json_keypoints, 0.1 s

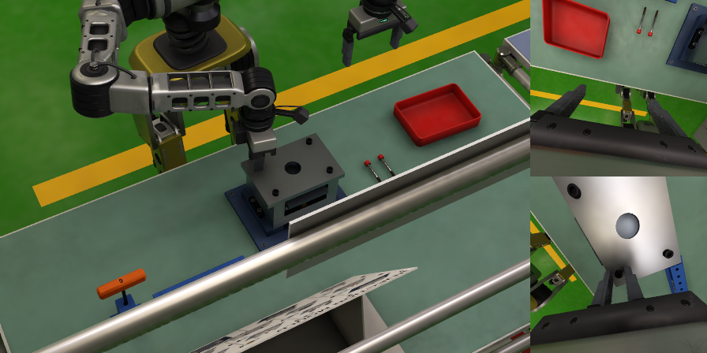R 443 -118 1068, 0 -1 -100, 95 -31 0, 22. L 371 224 1131, 0 0 -100, -11 -99 0, 110. Base. Camera 1295 -699 2374, -49 35 -80, 56 83 2
{"right": {"points": [442.6, -117.3, 1188.2, 422.7, -111.6, 1068.1, 462.5, -124.4, 1068.2]}, "left": {"points": [370.7, 223.9, 1251.2, 363.7, 159.3, 1131.2, 377.6, 288.3, 1131.2]}, "base": [0.0, 0.0, 0.000]}

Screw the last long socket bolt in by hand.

{"right": {"points": [442.7, -117.3, 1188.1, 433.7, -113.5, 1068.1, 451.5, -122.5, 1068.1]}, "left": {"points": [370.7, 223.7, 1251.3, 363.7, 159.0, 1131.4, 377.6, 288.3, 1131.3]}}
